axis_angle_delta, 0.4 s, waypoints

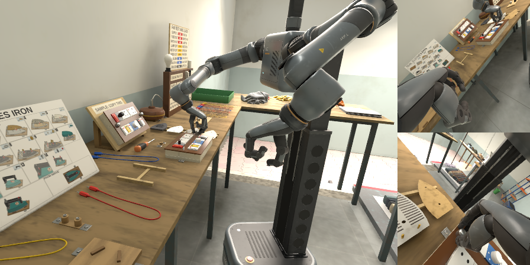R 434 -92 68, 0 0 -100, -100 8 0, 15, tips 16 28 124, 24 58 126, 6 59 125, -13 40 66. L 349 608 201, 0 -1 -100, -77 64 0, 11, tips 17 -27 108, 26 -66 109, 6 -44 75, -13 -40 67. Base. Camera 581 1189 463, -11 -95 -30, -99 10 6

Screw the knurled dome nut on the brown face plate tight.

right position: 0.0 0.0 0.0; rotation: 0.00 0.00 -1.00 19.1; gripper: 0.0; thumb: 0.3 2.8 -1.0; index: -0.1 -1.3 -0.5; middle: 0.0 -1.1 -0.6; ring: 0.0 0.0 -0.3
left position: 0.0 0.0 0.0; thumb: 0.0 0.0 0.0; index: 0.0 0.0 0.0; middle: 0.0 0.0 0.0; ring: 0.0 0.0 0.0
base: 0.0 0.0 0.0
